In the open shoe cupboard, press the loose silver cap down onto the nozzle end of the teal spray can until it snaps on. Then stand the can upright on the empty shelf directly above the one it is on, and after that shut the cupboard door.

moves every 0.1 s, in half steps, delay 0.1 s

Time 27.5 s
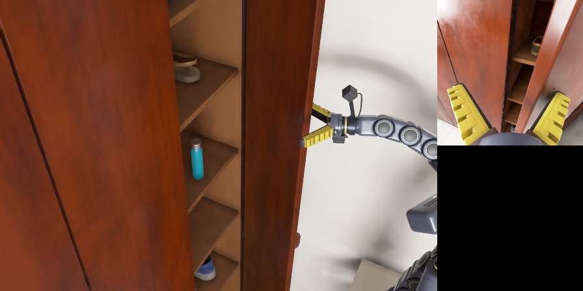C541 R538677468402509518518499598088e624695438

R399512476499490504500
R398514484499490504500e423500530
R396512492500490506500e419504537
R395512500500490506500e413508537
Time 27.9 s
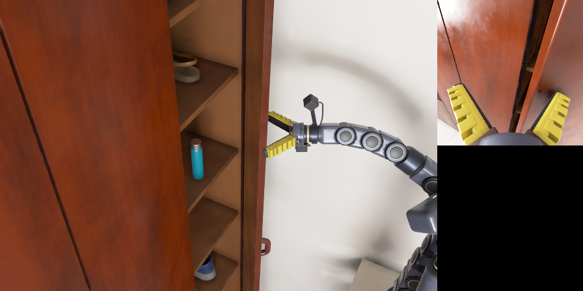C541 R515679464401507511511500599088e607695443

R399510508502492507500e410512538
R407508514502492507500
R417510517501494504500
R428508521499494504500
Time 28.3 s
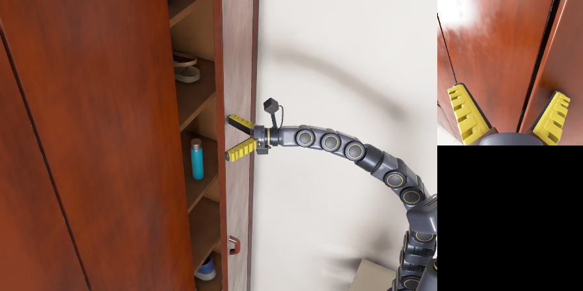C541 R495681466400503505505500600087e588698451

R441508521499494504500
R450506520501496504500
R454506519501498504500
R463502518
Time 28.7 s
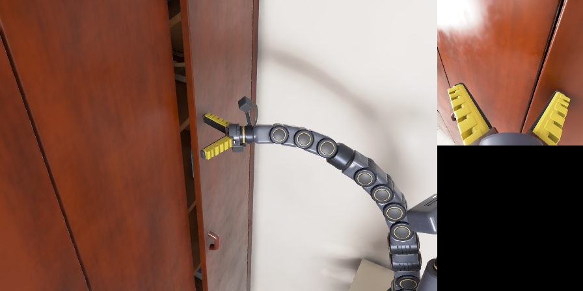C541 R483683470400500502502500600087e576702456

R465504516499498502500
R470502514
R475504511499498502500
R478502510
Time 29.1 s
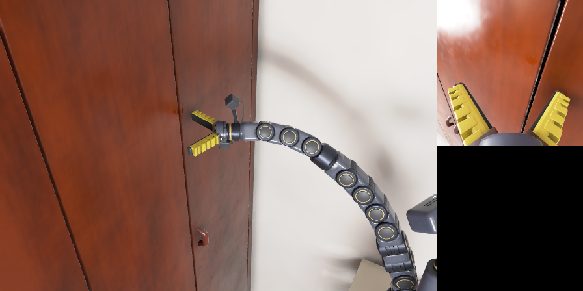C541 R477683473400499500500500600087e567706458

R482502509501500503500
R489502507
hold
hold
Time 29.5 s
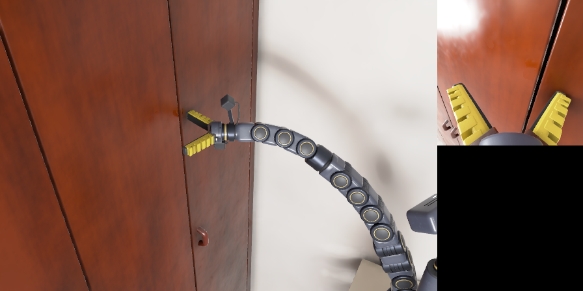C541 R475684473400498502502500600088e566707458

R512500495501496496500
R535500484501496492500
R555498467501496490500
R564500464499498489500
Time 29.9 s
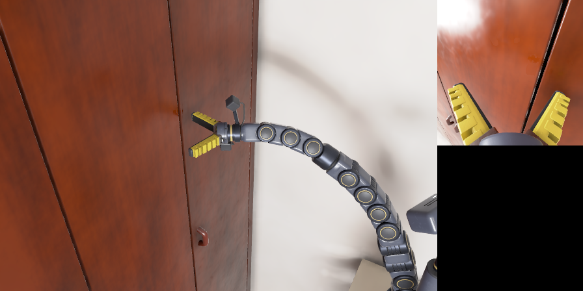C541 R482684470400503501501500600087e574703456

R556500470499498489500
R536502478501498492500
R518500489
R505500497501500498500
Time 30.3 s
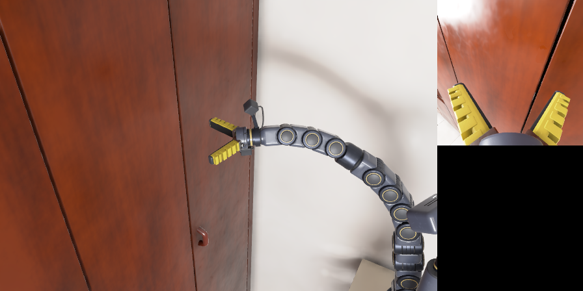C541 R490684465400508500500500600087e583699452

hold
hold
hold
hold
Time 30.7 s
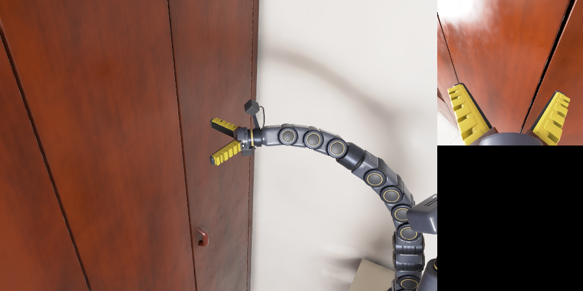C541 R490684465400508500500500600087e583699452

hold
hold
hold
hold
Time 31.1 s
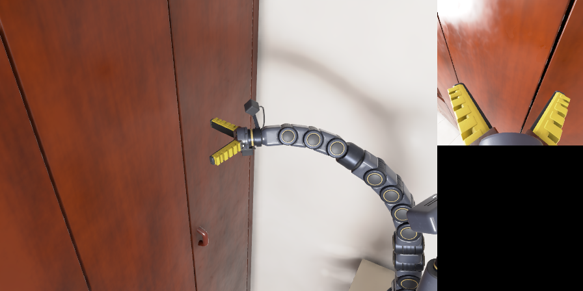C541 R490684465400508500500500600087e583699452

hold
hold
hold
hold
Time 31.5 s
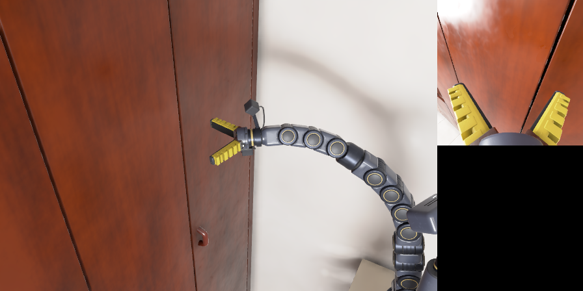C541 R490684465400508500500500600087e583699452

done
